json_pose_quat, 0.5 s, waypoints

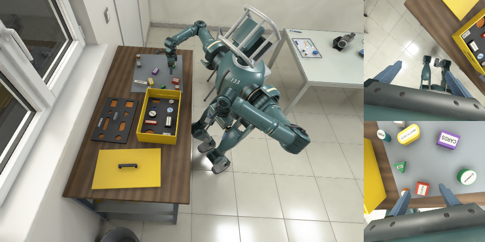R 245 -430 123, 0 0 -100, -37 -93 0, 72. L 348 231 323, 0 0 -100, 0 -100 0, 110. Base. Camera 772 586 1107, -31 -48 -82, -87 49 4
{"right": {"position": [0.245, -0.430, 0.123], "rotation": [0.001, -0.982, 0.190, -0.002], "gripper": 0.072}, "left": {"position": [0.348, 0.231, 0.323], "rotation": [0.001, 1.000, 0.000, 0.000], "gripper": 0.110}, "base": [0.000, 0.000, 0.000]}

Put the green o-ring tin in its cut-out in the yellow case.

{"right": {"position": [0.166, -0.560, 0.085], "rotation": [0.002, -0.920, 0.392, -0.001]}}
